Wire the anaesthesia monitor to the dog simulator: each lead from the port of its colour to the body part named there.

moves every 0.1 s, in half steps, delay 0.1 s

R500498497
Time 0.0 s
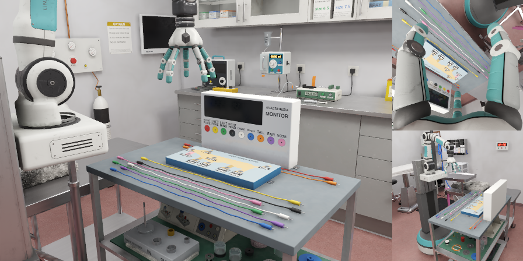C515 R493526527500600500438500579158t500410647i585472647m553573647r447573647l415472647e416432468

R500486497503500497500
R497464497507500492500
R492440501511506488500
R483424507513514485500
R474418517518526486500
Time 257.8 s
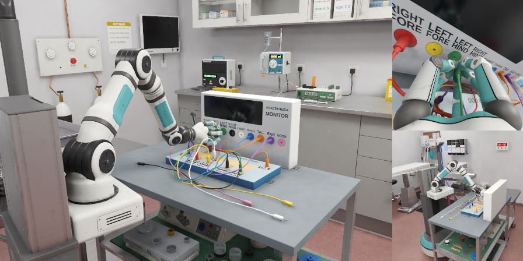C515 R525603634581514558549538422008t500486644i511496642m507508643r493508643l488496643e449516537

R508500507
R509500508
R509498508
R509496508
hold
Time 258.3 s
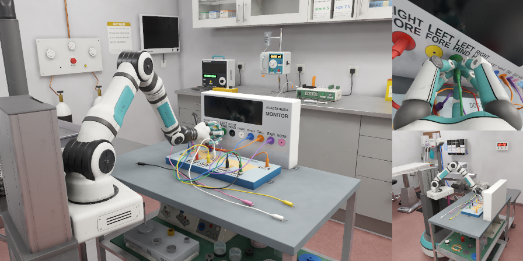C515 R527603637580513558550538422008t500486644i511496642m507508643r493508643l488496643e450518539

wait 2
R503498500
R506498502t500521486i475509480m483478478r517478479l526509479
R511498509t500529476i465512465m477470463r523470463l536512464
R515498513t500530475i464512463m477469461r523469462l536512462
R518498516l536512463
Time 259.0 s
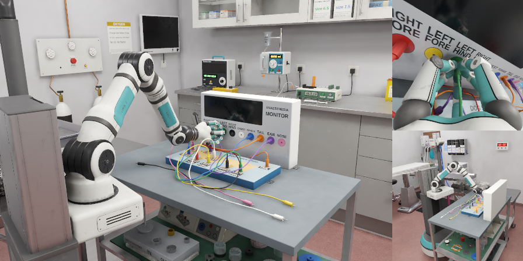C515 R528603638580513558550538423006t500487643i510497642m506508642r494508642l489497642e451519540

R520498517l536511463
R517498515m477469462
hold
hold
R509498505
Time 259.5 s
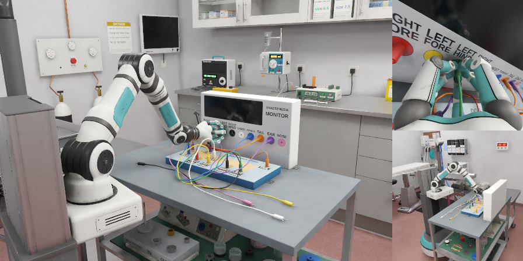C515 R529603639580513558550538423006t500488643i510497641m506508642r494509642l489498642e451520540

R503498500
R501498496
R500498494t500528477i465511465l536510464
Rt500521485i473509477m482476475r518476475l528508476
R501498498t500505497i492503495m494493494r506492494l509502495
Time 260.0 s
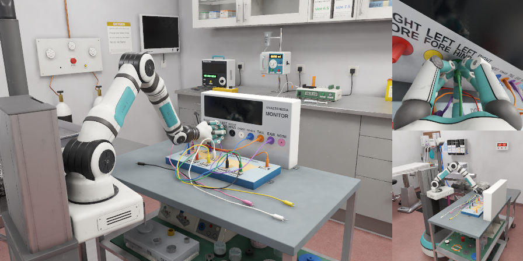C515 R529603639580513559550538423006t500488643i510497641m506508642r494509642l489497642e451519540

R500498497t500493503i508498504m505507503r495507503l494497503
R498498493t500492503i510497505m506510504r494509504l491496504
R492498488t500491503i511497505m507510504r493510504l490496504
R488498484t500495502i507498503m504506503r495508504l493498503
R489498488t500499501i502499501m501502501r496505503l498500501
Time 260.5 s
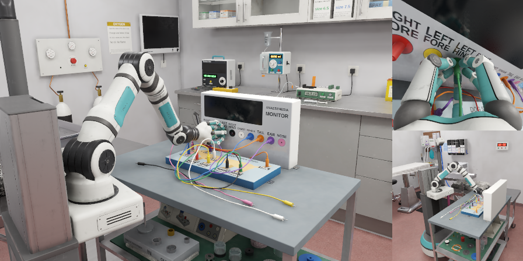C515 R528604638580513558550538422024t500480646i519494646m511516646r489516646l481494646e451519539

Rt500501500i499500500m500499500
Rl502500500
Rr500499500l501500500
Rr501498499
hold
R498496496r501498499
Rr501498499
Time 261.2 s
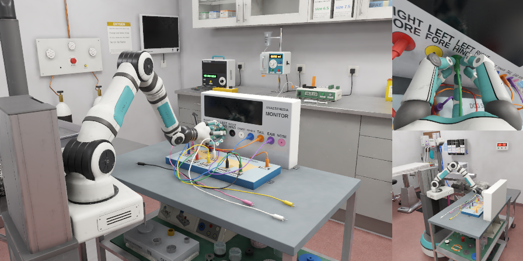C515 R527604637580513558550538422028t500479647i520494647m513517647r486519648l480493647e450518539

Rr501498499
R500496497r501498499
Rr501498499
hold
R498496496t500499500i502499500m501501500r499500499l498500500
R489494488499500502500t500496500i504499500m502503500r497503500l496499500
R476492479499498502500r496504500
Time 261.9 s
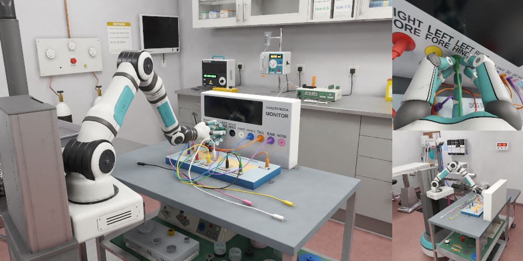C515 R526603636580513558550538422027t500478647i521493647m513517647r488517646l479493647e450518538

R460486467496496502500
R445478457495494503500r498503500
R425464449493488505500r498502500
R410454445492482509500
R410452448490476518500
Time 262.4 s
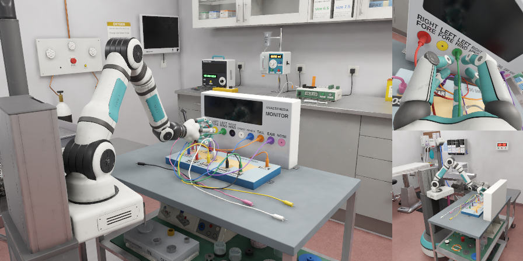C515 R511597626575519563555536425036t500475647i524493647m515520647r484522646l476492647e443507529

R412456455484472524500r501499500
R412464460478466531500
R407472463471460533500
R406482465464458532500r501499501
R406494470458460530500
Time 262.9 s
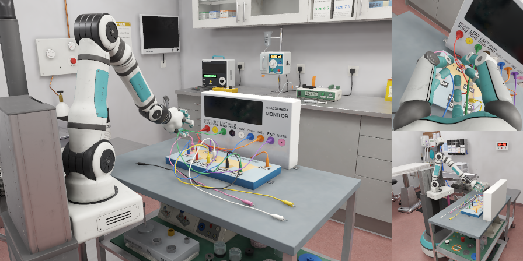C515 R484589615545548575567538436035t500475647i524493647m515520647r484521646l476492647e432492499

R419504480458464524500r501499500
R433510486459470517500
R437514487456472514500
R431526487450470512500
R424538489443468511500
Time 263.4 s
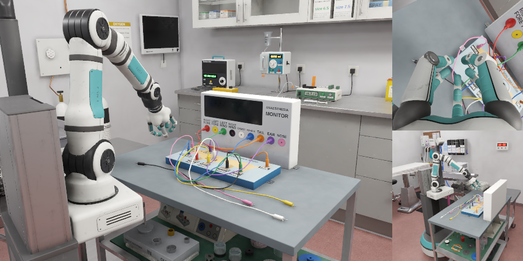C515 R461594609510584553581525446034t500475647i524493647m515520647r485520647l476492647e428490491

R423552491437468505500
R426562490438470504500
R437570493448476502500
R454570494462482501500
R473558497477490501500
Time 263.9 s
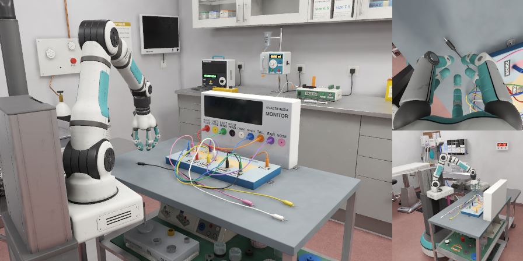C515 R442612606500600506592503461034t500475647i524493647m515520647r485520647l476492647e430497515

R487542497487496502500
R495520496
hold
hold
hold
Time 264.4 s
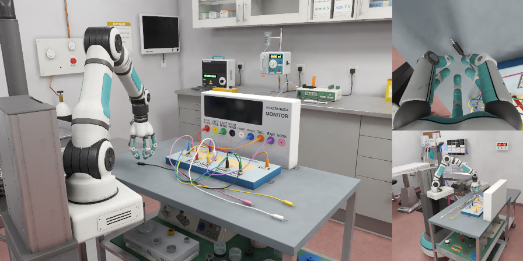C515 R441618605499600500593501462034t500475647i524493647m515520647r485520647l476492647e430499520

R494508510
R486520522
R483528525
R487528521
R492528512
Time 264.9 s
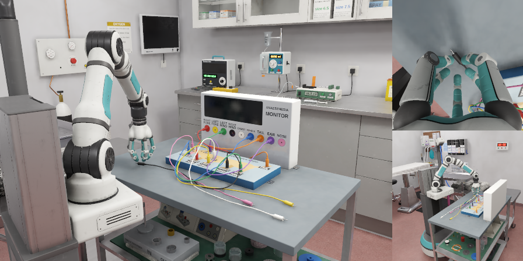C515 R438623610499600500593501462034t500475647i524493647m515520647r485520647l476492647e429503526

R496524502t500502500i498500500m499499500r501499500l502501500
R498518499t500505500i494501500m497496500r503496500l505502500
R500512497t500505500
R498504499500498500500t500499500m497496500r503496500l505501500
R497500497t500501499i498501499m499499499r501499499l502500499
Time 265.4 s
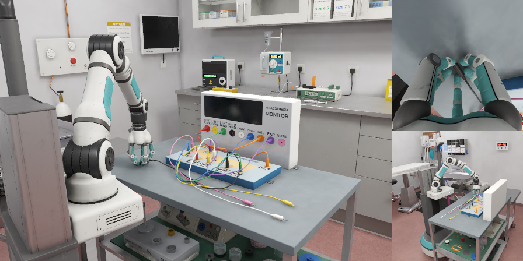C515 R437628611499600500593501463027t500479647i519493647m513517647r487517647l480494647e430505529

hold
R498498499
Rt500501500
R500498497502500501500
R501496496507500514500
